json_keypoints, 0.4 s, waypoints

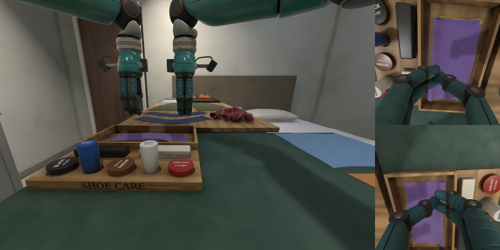R 592 8 920, 1 0 -100, -100 0 -1, 0, tips 0 -5 143, 12 3 146, -12 3 146. L 596 149 921, 0 0 -100, 100 1 0, 0, tips 0 4 144, 12 -4 146, -12 -4 146. Base. Head 0 15. Camera 193 1 983, 97 0 -26, 0 -100 0
{"right": {"points": [591.8, 8.1, 1039.8, 602.5, 8.0, 919.9, 582.5, 8.1, 919.7], "thumb": [0.0, -4.7, 143.4], "index": [11.5, 3.4, 145.7], "middle": [-11.5, 3.1, 145.7]}, "left": {"points": [596.3, 149.4, 1041.3, 605.8, 149.5, 921.2, 585.8, 149.4, 921.3], "thumb": [0.0, 4.0, 143.6], "index": [11.5, -3.7, 146.0], "middle": [-11.5, -4.4, 146.2]}, "base": [0.0, 0.0, 0.000], "head": [0.000, 0.262]}

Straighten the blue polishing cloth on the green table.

{"right": {"points": [591.5, 7.2, 1040.1, 602.4, 7.3, 920.2, 582.0, 7.4, 920.0], "thumb": [0.0, -4.7, 144.3], "index": [11.5, 3.4, 146.2], "middle": [-11.5, 3.4, 146.4]}, "left": {"points": [595.9, 148.4, 1041.6, 605.5, 148.7, 921.6, 585.5, 148.5, 921.6], "thumb": [0.0, 4.4, 144.4], "index": [11.5, -3.7, 146.9], "middle": [-11.5, -4.3, 146.3]}, "base": [1.7, -55.3, -0.015]}
